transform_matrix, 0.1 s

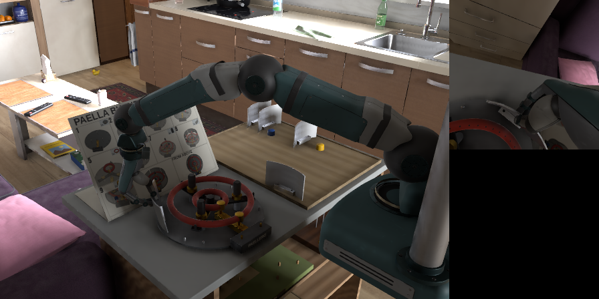R 609 264 78, -33 -51 -79, 42 67 -61, 1, tips 16 37 124, 21 52 124, 5 54 124. Base. Camera -237 819 751, 63 -62 -46, -70 -72 1
matrix: -0.847 0.419 -0.327 0.609 0.532 0.673 -0.514 0.264 0.005 -0.609 -0.793 0.078; gripper: 0.001; thumb: 0.016 0.037 0.124; index: 0.021 0.052 0.124; middle: 0.005 0.054 0.124
base: 0.000 0.000 0.000

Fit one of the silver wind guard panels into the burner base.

matrix: -0.844 0.416 -0.339 0.606 0.536 0.666 -0.518 0.259 0.011 -0.619 -0.785 0.077; gripper: 0.000; thumb: 0.017 0.050 0.120; index: 0.020 0.047 0.122; middle: 0.005 0.048 0.121
